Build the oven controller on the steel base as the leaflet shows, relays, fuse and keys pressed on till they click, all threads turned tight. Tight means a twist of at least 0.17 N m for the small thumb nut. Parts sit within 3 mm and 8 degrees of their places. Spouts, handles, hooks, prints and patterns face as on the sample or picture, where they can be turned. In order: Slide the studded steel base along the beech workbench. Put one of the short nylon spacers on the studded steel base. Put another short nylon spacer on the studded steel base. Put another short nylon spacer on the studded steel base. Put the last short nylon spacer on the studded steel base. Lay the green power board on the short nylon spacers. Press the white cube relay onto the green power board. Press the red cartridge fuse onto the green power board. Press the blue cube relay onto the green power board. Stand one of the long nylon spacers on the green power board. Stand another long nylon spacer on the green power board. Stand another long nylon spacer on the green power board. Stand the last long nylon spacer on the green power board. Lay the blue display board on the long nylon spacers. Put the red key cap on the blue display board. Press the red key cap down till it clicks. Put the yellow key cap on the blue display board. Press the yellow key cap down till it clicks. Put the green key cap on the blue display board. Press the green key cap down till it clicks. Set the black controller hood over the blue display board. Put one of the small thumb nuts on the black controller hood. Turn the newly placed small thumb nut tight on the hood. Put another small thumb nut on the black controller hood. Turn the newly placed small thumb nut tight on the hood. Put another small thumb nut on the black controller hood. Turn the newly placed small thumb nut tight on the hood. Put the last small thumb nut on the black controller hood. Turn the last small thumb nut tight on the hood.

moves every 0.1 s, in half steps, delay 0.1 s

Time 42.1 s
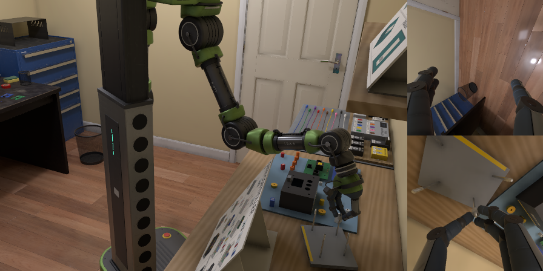C524 R612670488507599510450494587002t500489645i512513646m488505645e536630553 L394712778518574565475567431126t500575645i512426647m488426647e428644679

R497568500
R497558500
R497542500
R498524501t500502499i500497499
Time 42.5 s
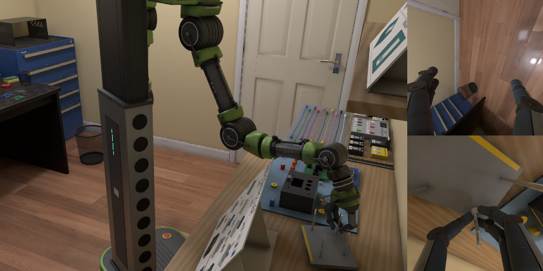C524 R612681488507599510450494587002t500489645i512513646m488505645e535631554 L394712778518574565475567431126t500575645i512426647m488426647e428644679

R498510501t500501500i500500501
R498502501t500498500i500502500m500502500
Rt500497500i500503500m500503500
Rt500496500i500504499m500505500
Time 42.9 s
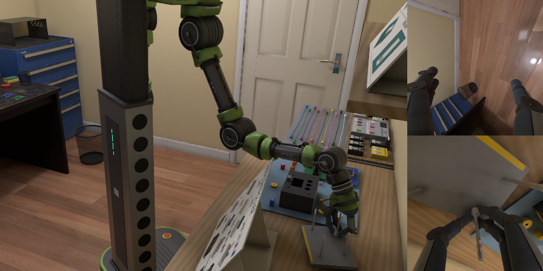C524 R612682488507599510450494587006t500487645i512515647m488506645e535631554 L394712778518574565475567431126t500575645i512426647m488426647e428644679

hold
Rt500498500i500501500m500507501
Rt500498500i500499500m500507501
hold
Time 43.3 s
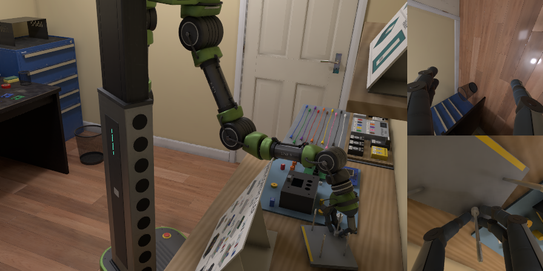C524 R612682488507599510450494587014t500484645i512517646m488513646e535631554 L394712778518574565475567431126t500575645i512426647m488426647e428644679

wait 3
Rm500501500
hold
R497498503
hold
hold
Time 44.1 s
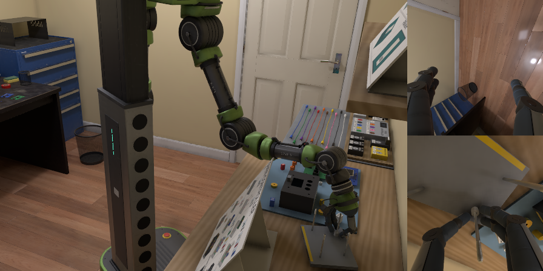C524 R612682488507599510450495587016t500483645i512516646m488516646e534631554 L394712778518574565475567431126t500575645i512426647m488426647e428644679

hold
R498486501
R500472503t500498500i500502500m500502500
R503452513
R507444529
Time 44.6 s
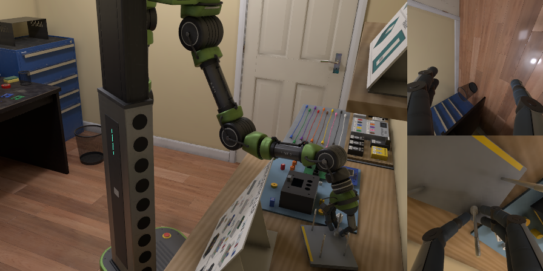C524 R612680489507599510450495587018t500482645i512517646m488517646e535631554 L394712778518574565475567431126t500575645i512426647m488426647e428644679

R516452555500502500500
R526468581
R532488603500504500500
R537500614500504500500
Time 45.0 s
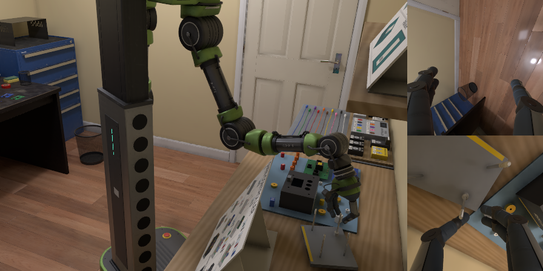C524 R616672498507599510451495587020t500481645i512518646m488518646e535633560 L394712778518574565475567431126t500575645i512426647m488426647e428644679

R539508620500506500500
R537510621501506502500
R535510621
R527508622503504500500
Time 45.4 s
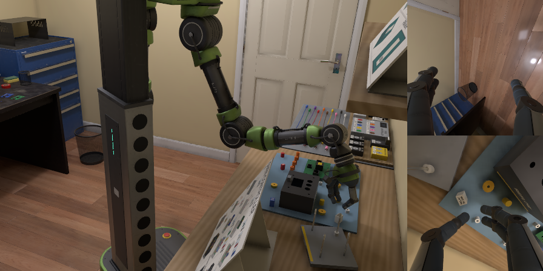C524 R622673519507599509454495589020t500481645i512518646m488518646e535635568 L394712778518574565475567430126t500575645i512426647m488426647e428644679

R519508622502504499500
R511508621502506499500
R501510622500506500500
R492508621
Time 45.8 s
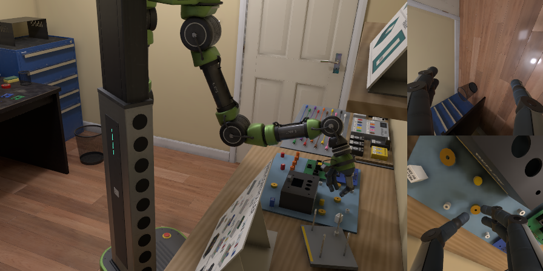C524 R626675540507599509457495590020t500481645i512518646m488518646e533637576 L394712778518574565475567430126t500575645i512426647m488426647e428644679

R484508618500504500500
R480508611502504499500
R480506587
R486502560
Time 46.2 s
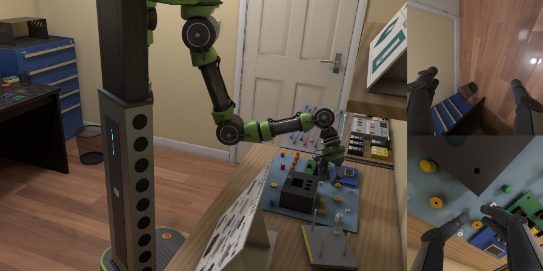C524 R624677561508599509459495591020t500481645i512518646m488518646e528639582 L394712778518574565475567430126t500575645i512426647m488426647e428644679

R491502529501502502500
R496500511
hold
hold
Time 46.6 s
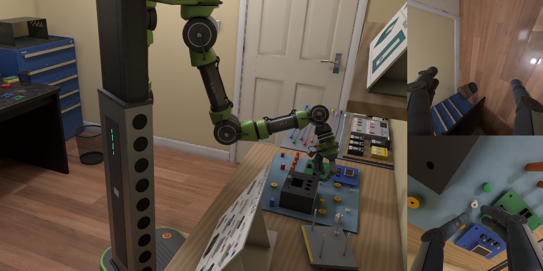C524 R622677567508599509460495592020t500481645i512518646m488518646e527640583 L394712778518574565475567430126t500575645i512426647m488426647e428644679

hold
R494516500500498500500
R492532499
R492542499
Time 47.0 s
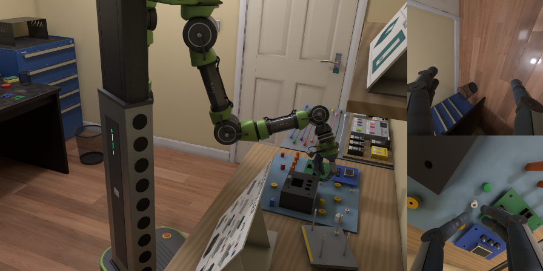C524 R622680567507599509460494591020t500481645i512518646m488518646e526640583 L394712778518574565475567430126t500575645i512426647m488426647e428644679

R496536498
R499522498
R499510498
hold
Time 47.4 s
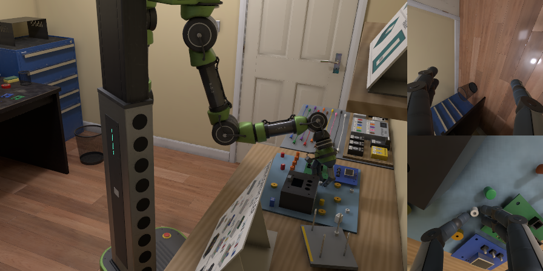C524 R622684566508599509459495591019t500482645i512518646m488518646e525640583 L394712778518574565475567430126t500575645i512426647m488426647e428644679

Rt500503500i500497500m500497500
Ri500496500m500496500
Rt500504500i500496500m500496500
Rt500504500i500496500m500496500
Rt500504500i500496500m500496500
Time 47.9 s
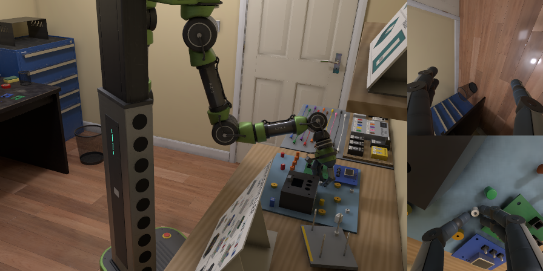C524 R622684566508599509459495591014t500483645i512514646m488514646e525640583 L394712778518574565475567430126t500575645i512426647m488426647e428644679

Rt500504500i500496500m500496500
Rt500505500i500496500m500496500
Rt500501500i500500501m500496500
Rm500496500
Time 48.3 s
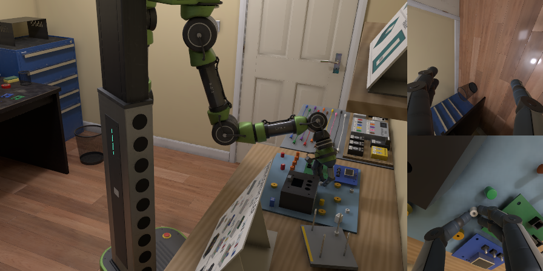C524 R622684566508599509459495591008t500485646i512511647m488510646e525640583 L394712778518574565475567430126t500575645i512426647m488426647e428644679

Ri500500499m500496500
Rt500502499i500498499m500501500
Rt500506498i500495498m500499499
Rt500507498m500498499
